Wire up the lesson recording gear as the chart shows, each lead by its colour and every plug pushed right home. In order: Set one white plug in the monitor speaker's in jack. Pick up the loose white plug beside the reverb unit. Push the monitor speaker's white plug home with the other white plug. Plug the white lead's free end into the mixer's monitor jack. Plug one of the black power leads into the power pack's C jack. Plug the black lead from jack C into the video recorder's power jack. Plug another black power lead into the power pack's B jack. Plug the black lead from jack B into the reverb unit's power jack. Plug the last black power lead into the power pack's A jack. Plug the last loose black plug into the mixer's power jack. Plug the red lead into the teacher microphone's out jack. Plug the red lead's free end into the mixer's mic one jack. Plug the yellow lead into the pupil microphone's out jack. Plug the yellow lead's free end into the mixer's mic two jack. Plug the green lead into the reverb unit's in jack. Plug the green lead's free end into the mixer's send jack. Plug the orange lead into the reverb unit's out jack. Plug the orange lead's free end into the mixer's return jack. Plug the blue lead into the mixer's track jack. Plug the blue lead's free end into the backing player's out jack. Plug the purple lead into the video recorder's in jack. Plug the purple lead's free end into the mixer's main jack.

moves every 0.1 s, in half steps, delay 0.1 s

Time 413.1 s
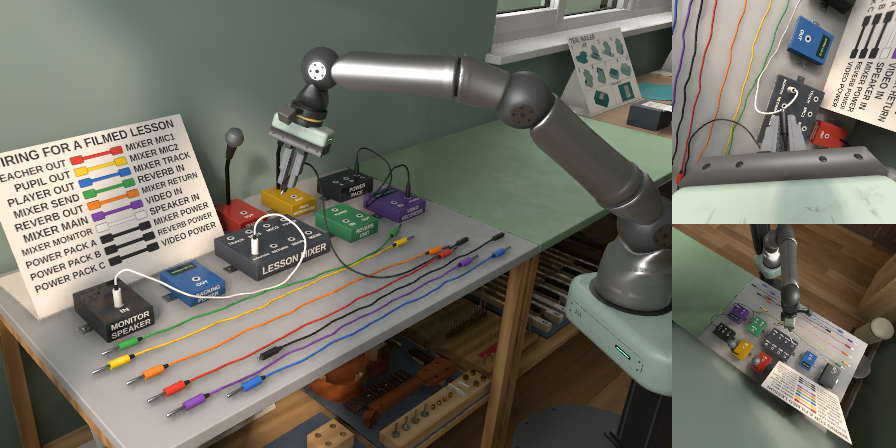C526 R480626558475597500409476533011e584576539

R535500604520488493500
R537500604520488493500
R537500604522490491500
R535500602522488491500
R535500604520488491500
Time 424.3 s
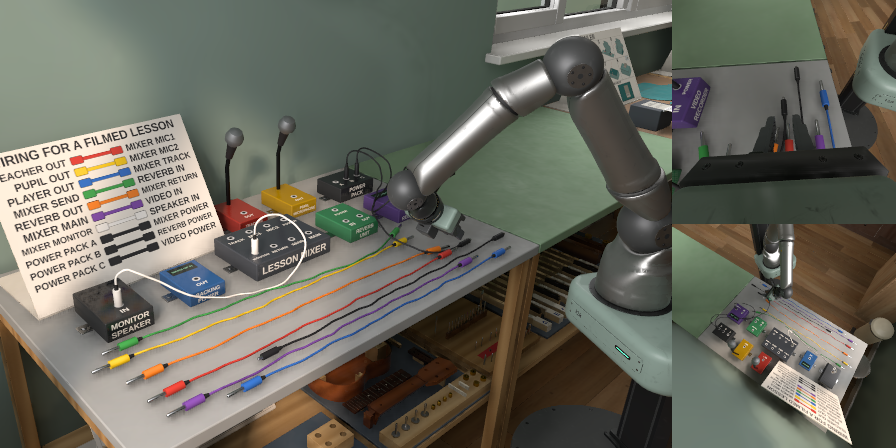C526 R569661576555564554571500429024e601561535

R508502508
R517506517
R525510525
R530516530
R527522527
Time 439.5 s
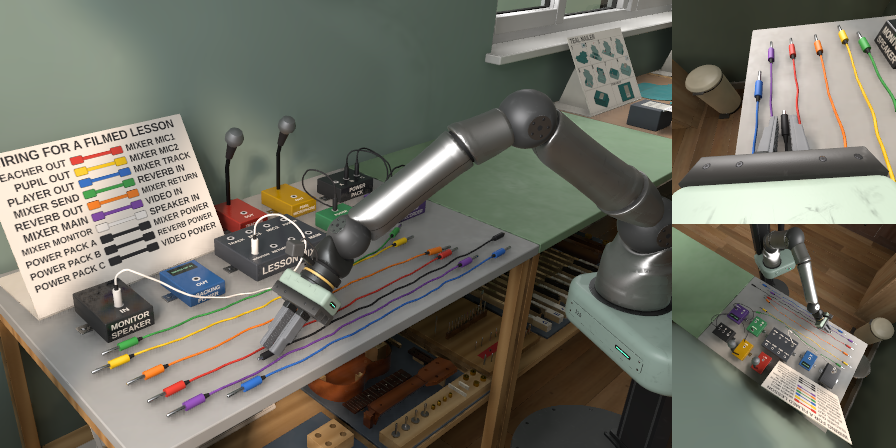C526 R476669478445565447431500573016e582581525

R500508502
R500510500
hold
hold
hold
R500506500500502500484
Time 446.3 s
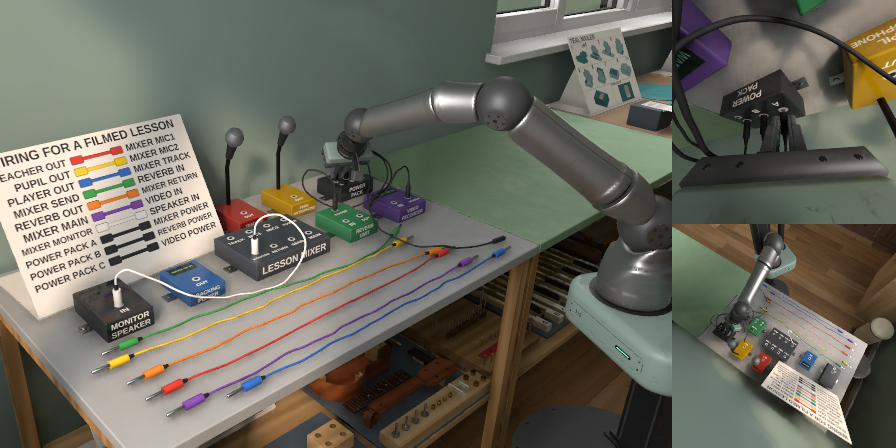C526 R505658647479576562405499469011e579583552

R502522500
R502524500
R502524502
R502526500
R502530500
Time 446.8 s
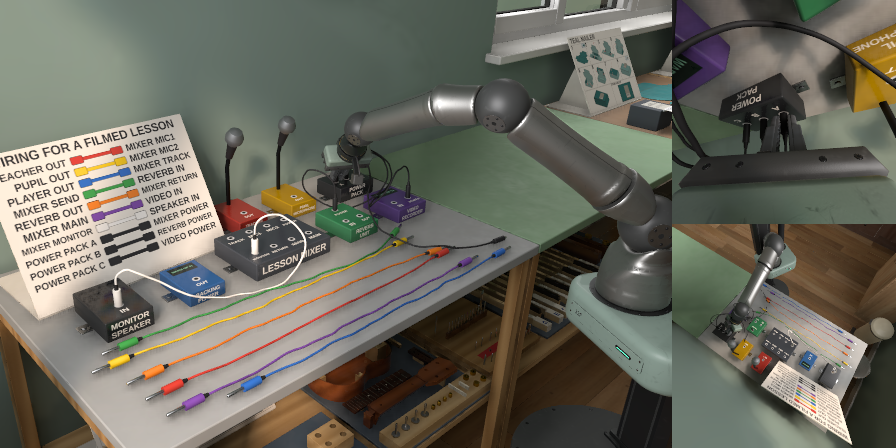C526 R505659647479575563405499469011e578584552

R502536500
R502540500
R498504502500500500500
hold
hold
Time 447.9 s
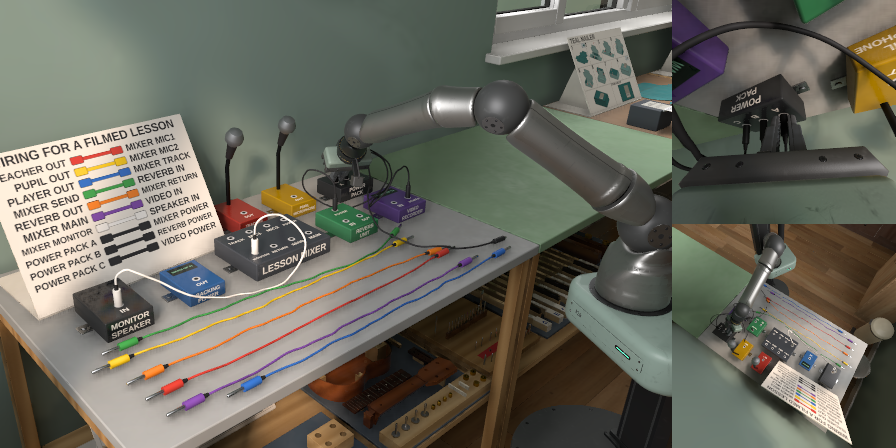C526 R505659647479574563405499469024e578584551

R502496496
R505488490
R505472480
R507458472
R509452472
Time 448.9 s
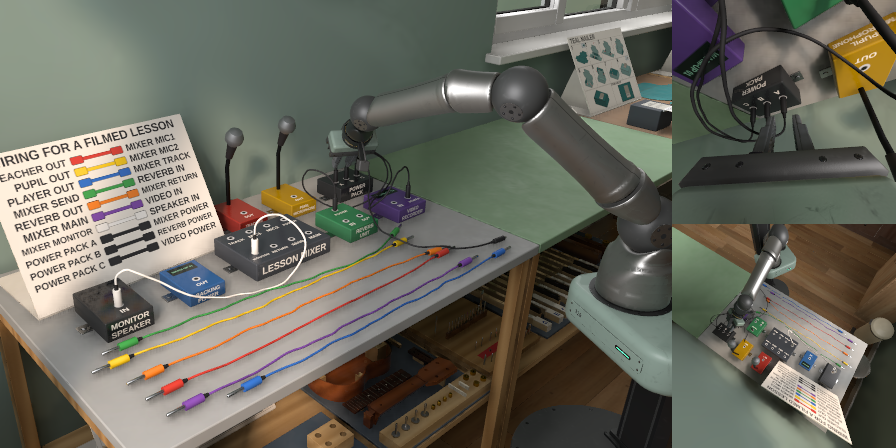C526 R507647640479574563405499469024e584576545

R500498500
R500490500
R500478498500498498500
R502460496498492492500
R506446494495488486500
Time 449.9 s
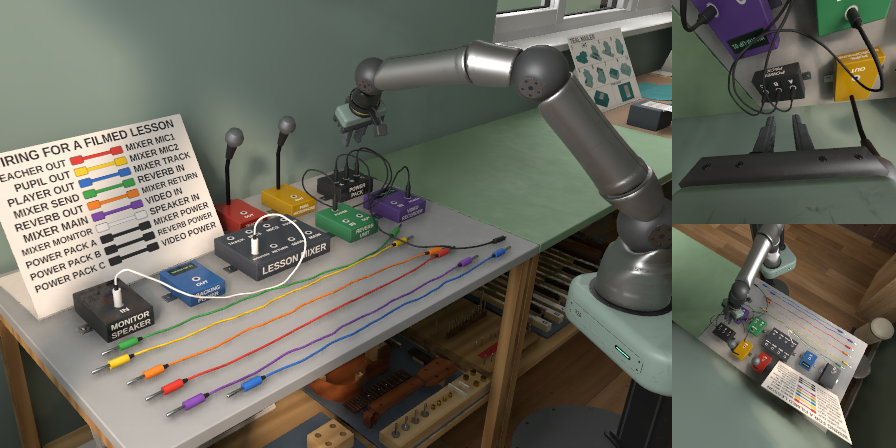C526 R515630634487583554416520449024e595565549

R554498457491476472500
R556502455491478472500
R558504457489478471500
R558504455489478471500
R558502455491478472500
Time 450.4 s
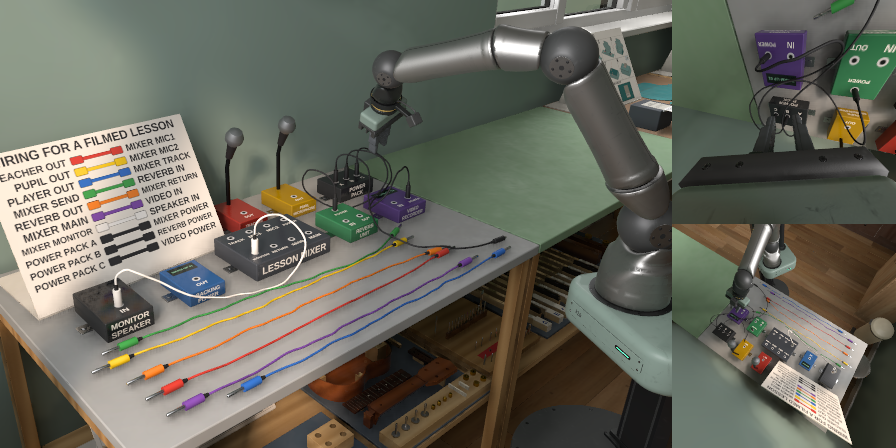C526 R531630622499589545438535430024e605557547

R558502455492478470500
R558504457492478470500
R556504457491478472500
R558502457491478472500
R558502457489478471500
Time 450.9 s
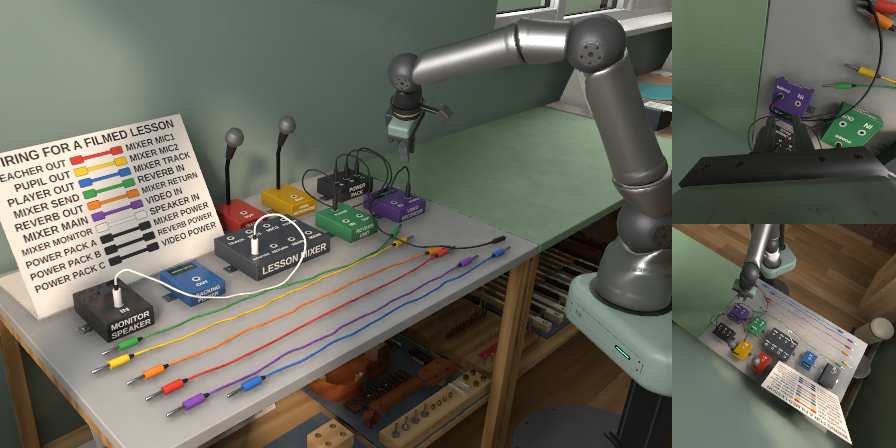C526 R548631610515590540466543416024e615552544

R558502457489478471500
R558500457492478470500
R558500457492478470500
R556502457491478472500
R556504457491476472500
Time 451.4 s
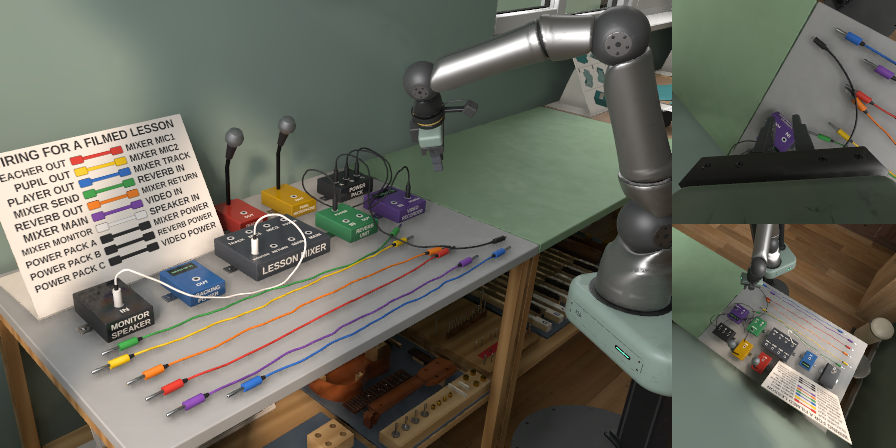C526 R564631598531587538497541409024e624548543

R558506459491476472500
R558510461491478472500
R554518461492478470500
R550526463490478469500
R546534468489478471500
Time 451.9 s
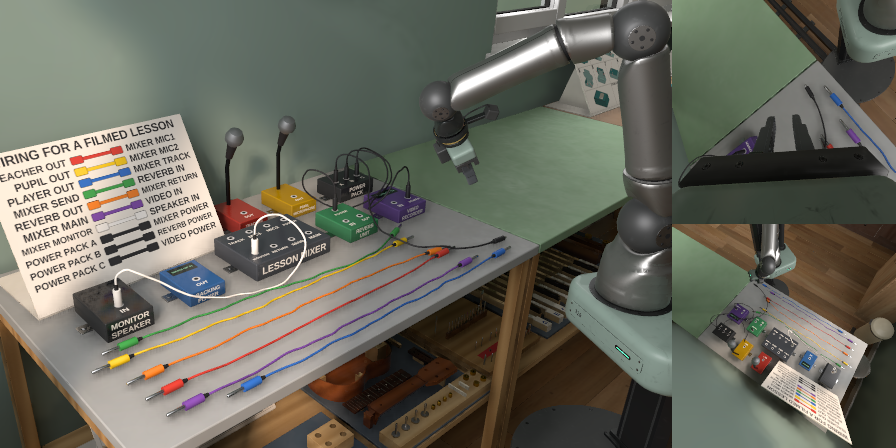C526 R579635587546580540528530409024e630546542

R539544474491478472500
R531552480491478472500
R523558485491478472500
R516562493491478474500
R510564497491480476500
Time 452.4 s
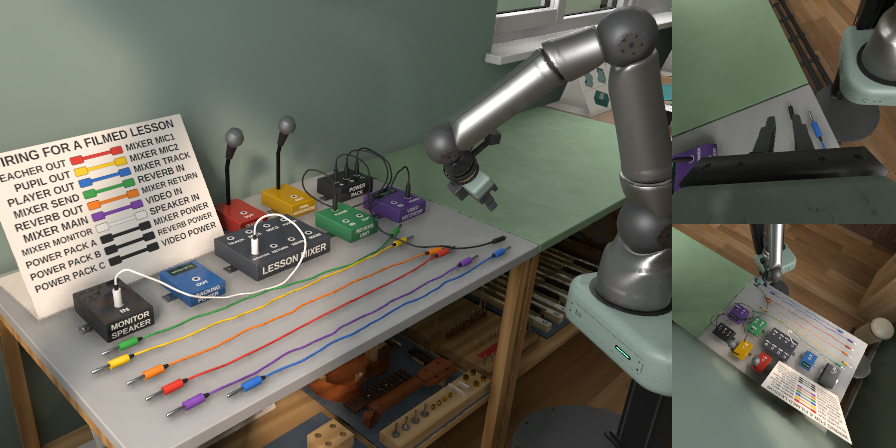C526 R587650582557569545552512416024e620550538

R506562498495486482500
R500560500497490488500
R500544500
R500528502
R500514500
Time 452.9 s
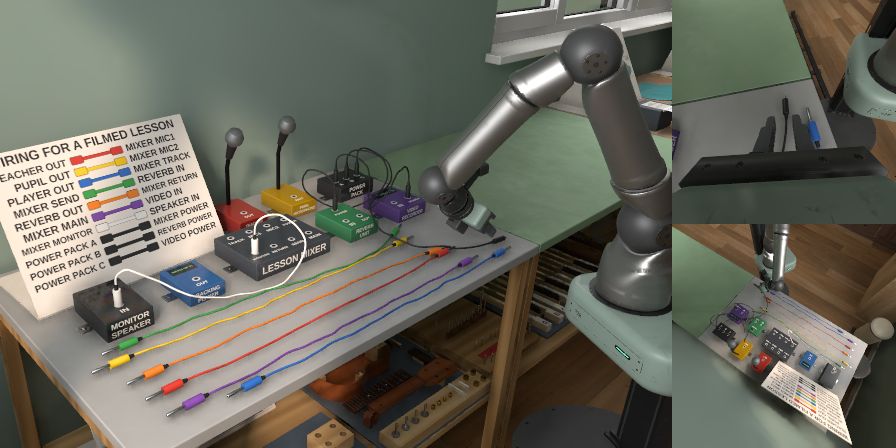C526 R588663582560564548560503420024e608556536

R500504500500500500500
R500500500
hold
hold
R510498507498500500500
R519498513496500498500
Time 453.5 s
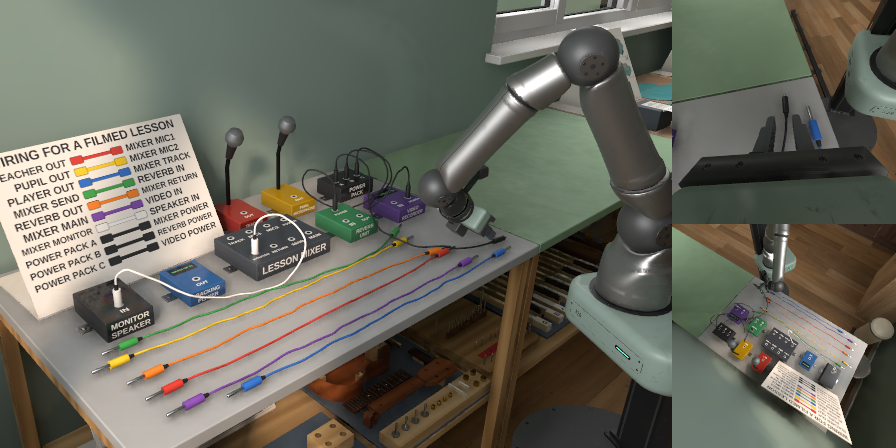C526 R589664583560564547560503420024e608556536

R531500520496500498500
R535504524496500498500
R531512522
R521522515
R514524509
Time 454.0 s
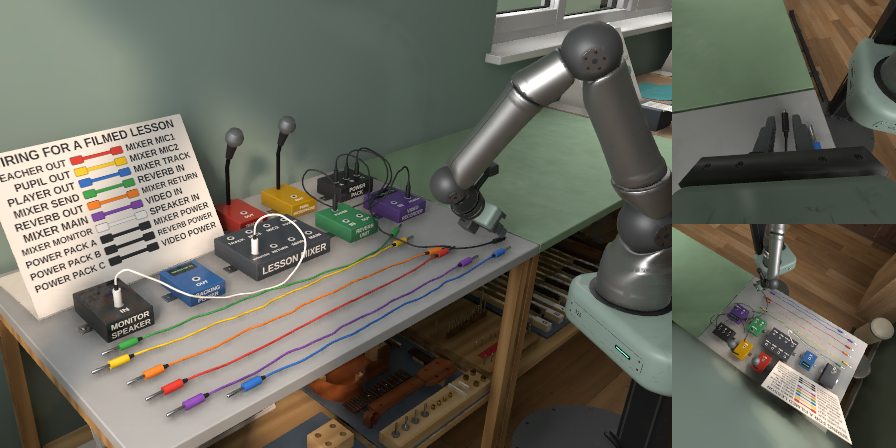C526 R597666588561565546560500420024e609555539

R508522506
R502516502
R500512500
R500506500
hold
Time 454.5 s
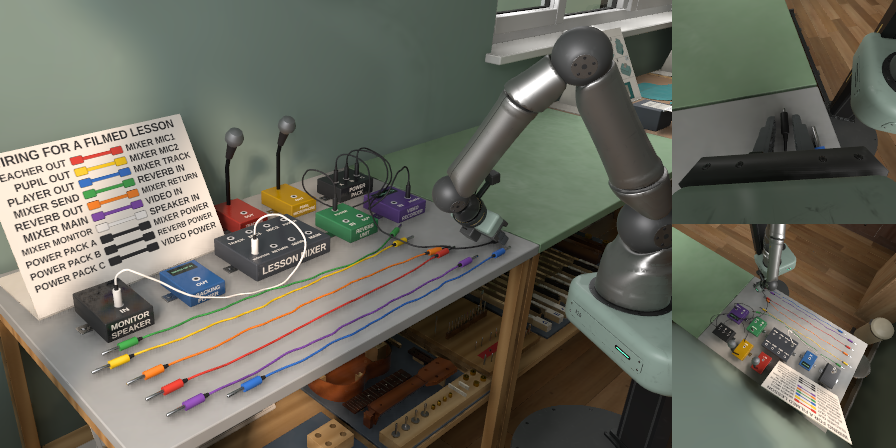C526 R598671589561564546560500420024e606557539

R500500500500500500476
hold
hold
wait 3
R500486500500502502500
R498466500500502506500
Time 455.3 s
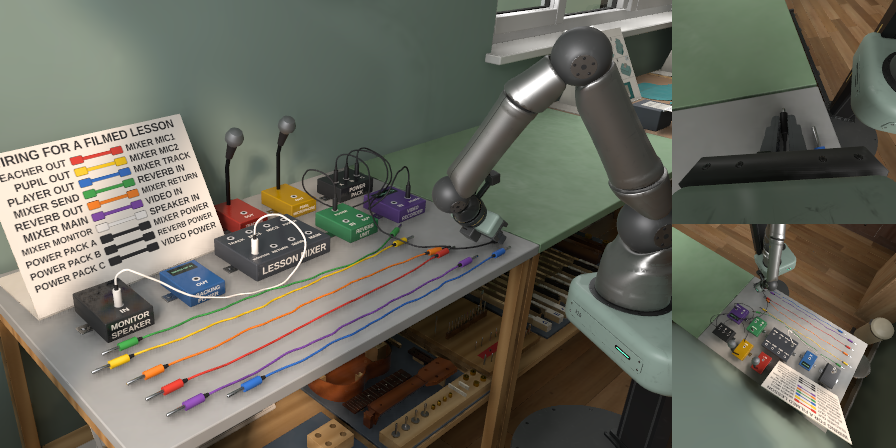C526 R598670589561564546560500420011e607556539

R498438500499506512500
R496416500499512518500
R488404499499516526500
R478404497500518530500
R464406498500518530500
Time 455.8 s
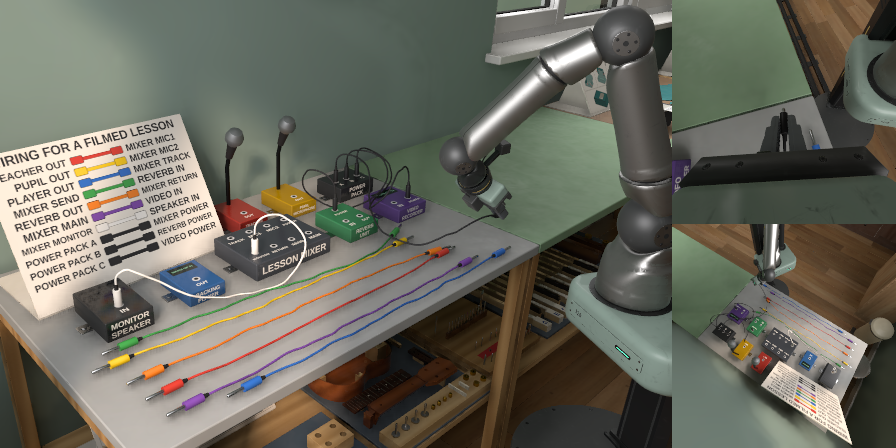C526 R595650589553575539551509414011e632546543

R450412499498518530500
R432426500498518530500
R416438500500518532500
R402456501500518532500
R394472500498518532500
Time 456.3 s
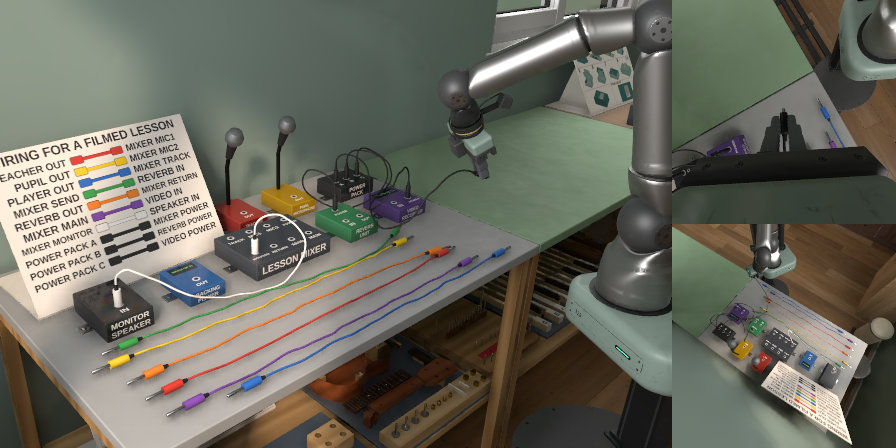C526 R577629588534589531531521407011e637544545

R388486502498518532500
R388494502500518534500
R386498502500518534500
R386502502498516534500
R384502502498516534500
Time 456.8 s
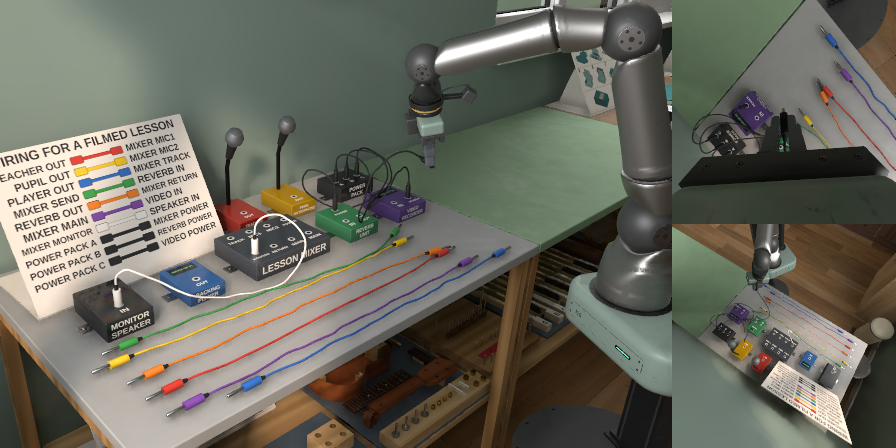C526 R547625588511596526507525403011e622549543

R386502502500518532500
R384502502500518532500
R384502502498518534500
R386502502498518534500
R386502504500518534500
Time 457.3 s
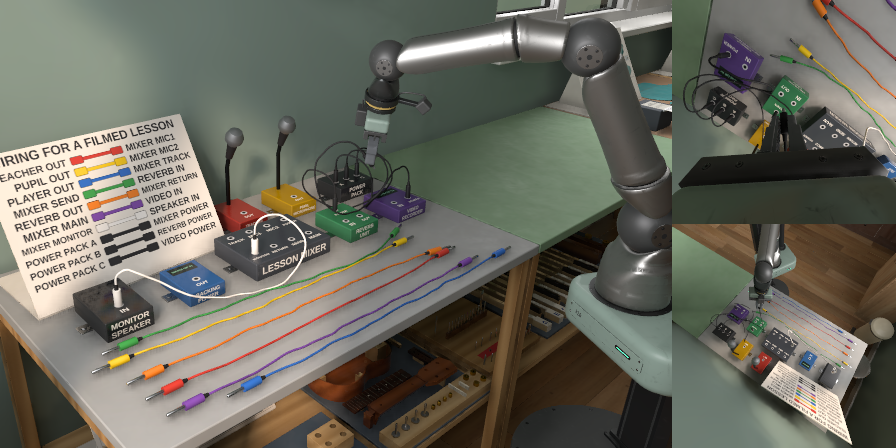C526 R515625589486596525483522404011e606557543

R386502504500518534500
R388504504500518534500
R394518504500516534500
R404536503500516534500e453542488
R426560502498518534500
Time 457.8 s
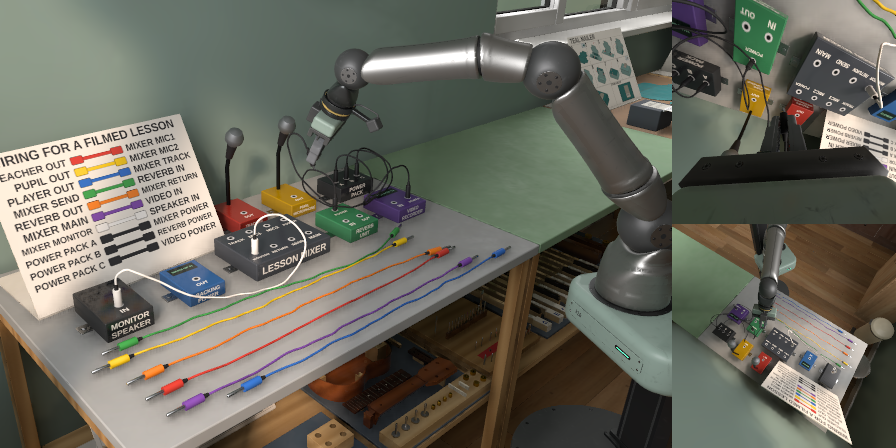C526 R485628589462588528461513409011e591568543

R450580501498518532500
R474592503501514528500
R490592499501510522500
R498572500501506512500
R500548500500504504500
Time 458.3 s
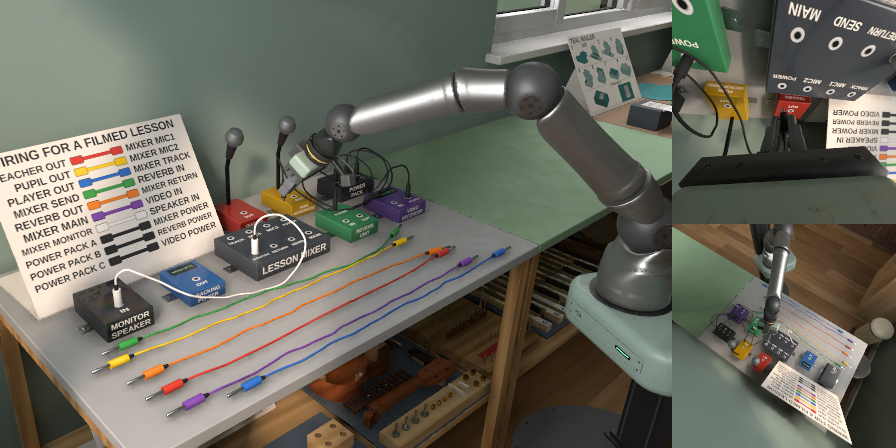C526 R475649590445577534448500415011e586574538

R502524500
hold
hold
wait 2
R500502500
R500506502
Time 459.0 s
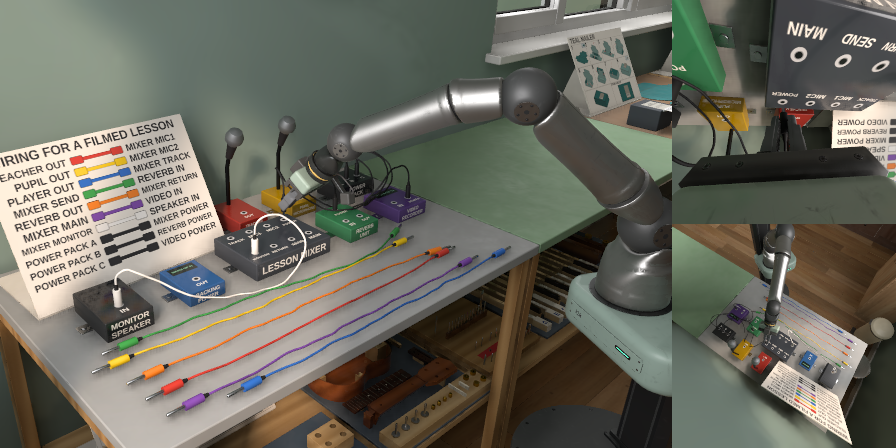C526 R475654590445576534447500415011e585575537

R500510502
R500512502
R500512500
R500512500
R500510500
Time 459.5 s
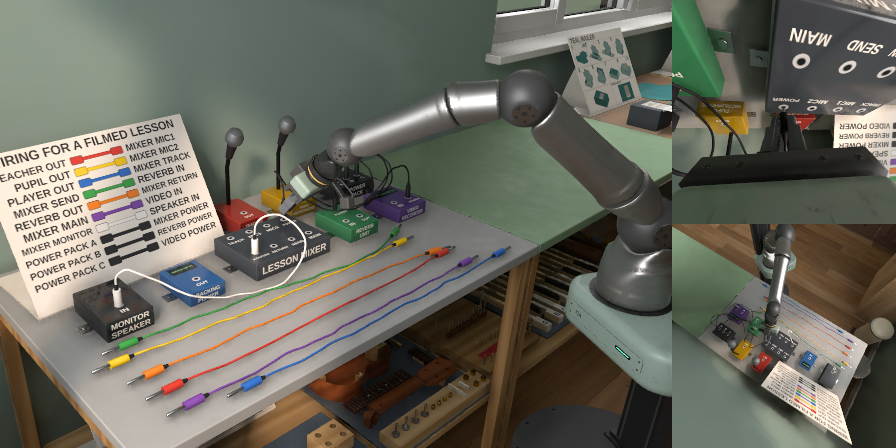C526 R475657590445576534447500415011e584576538

R502512502
R502516502500500500500
R502518502
R500520502
R500524502
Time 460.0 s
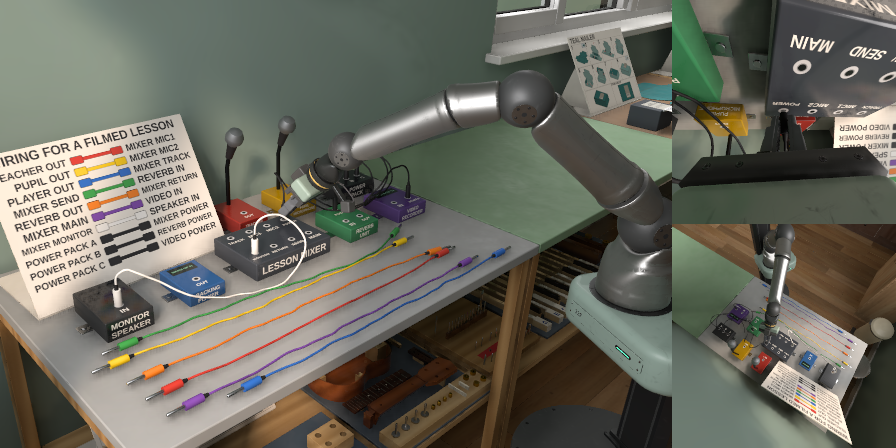C526 R475658590444575535447499415011e584576537

R500528502
R500526502
R502528500
R502534502
R502538502
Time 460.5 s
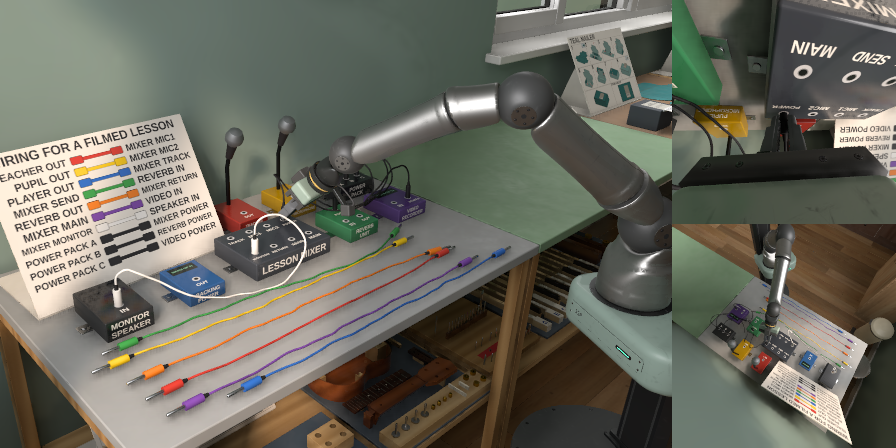C526 R475659590443574535447499415011e583577537

R502540502
R500504500498500496500
hold
hold
hold
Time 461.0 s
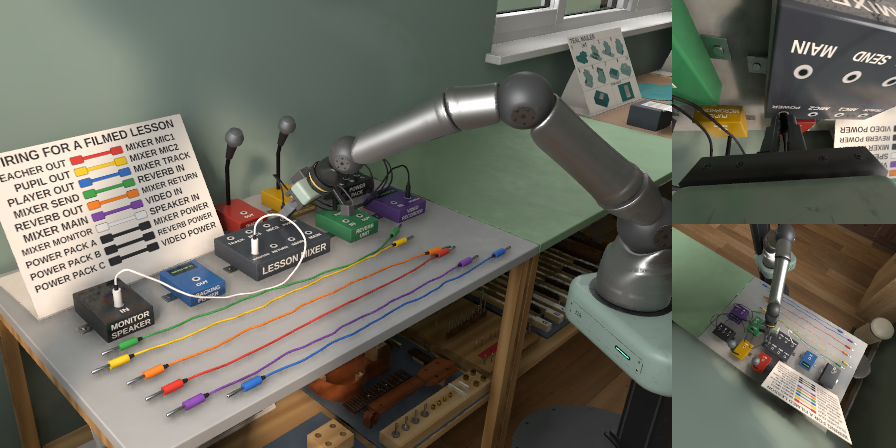C526 R475659590443574535447499415011e584577537

hold
hold
R502504500498500496513
hold
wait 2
R504494498
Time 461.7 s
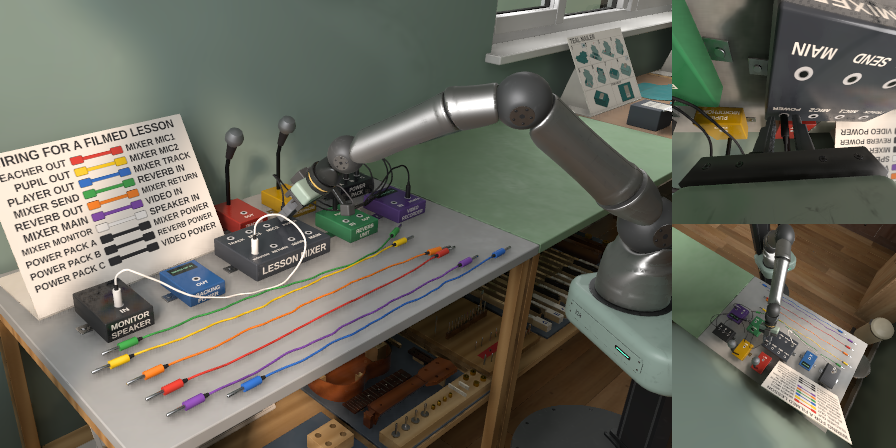C526 R475660590444576534447500415024e583577538

R510488495
R517474491
R521458487
R523452485
R519456487
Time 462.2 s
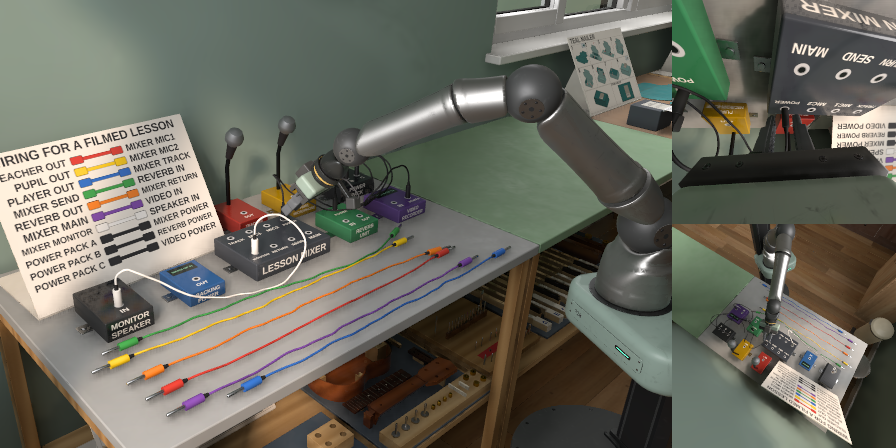C526 R479654588444576534447500415024e588572536

R512472493
R506488496
hold
R500500500
hold
R498494500500500498495
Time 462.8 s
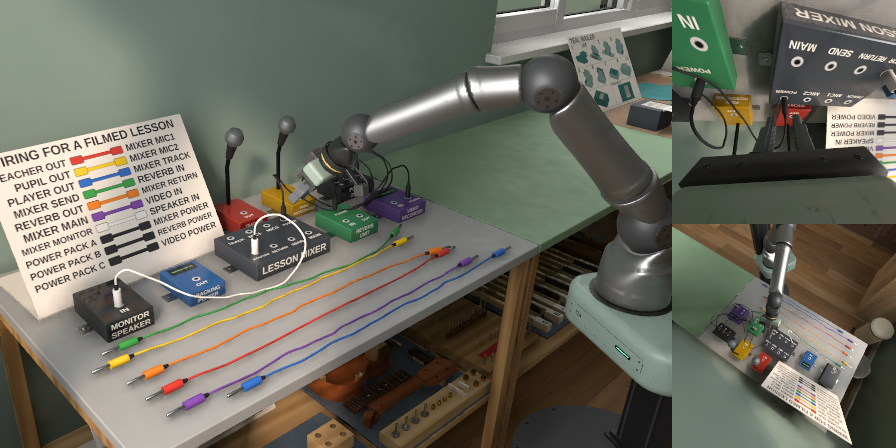C526 R482647586444576534447500415024e592568534

R498486500
R502474500500498496495
R506458498501494490500
R510448497501488482500
R516448493501484474500
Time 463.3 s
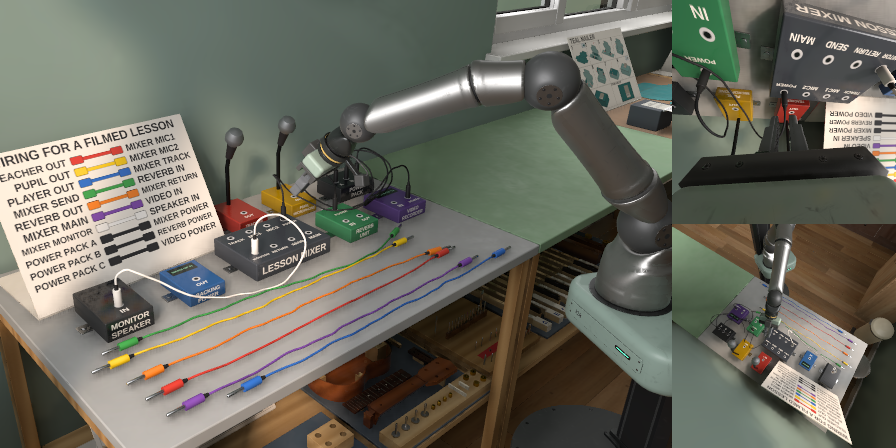C526 R482640586448579533450503413013e594566537

R529454487504482470500
R543464482504482468500
R551476479502480468500
R557488477502480468500
R561496477504482468500
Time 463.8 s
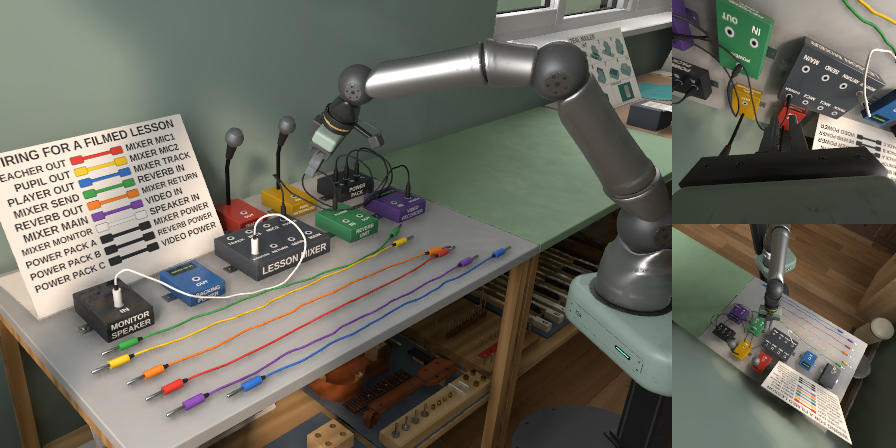C526 R493630582467590528469517406013e598562539

R563500475502482468500
R565502475502480466500
R563502475504480466500
R563502473504482468500
R565502475502482468500
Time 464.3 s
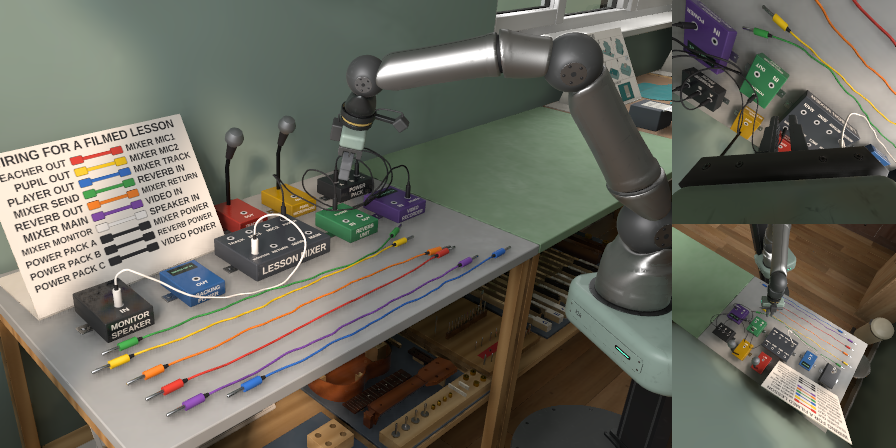C526 R511630575491596527494526404013e604559537

R565502475502482466500
R563502477502482466500
R563502477504480468500
R563504477504480468500
R561508475502482468500
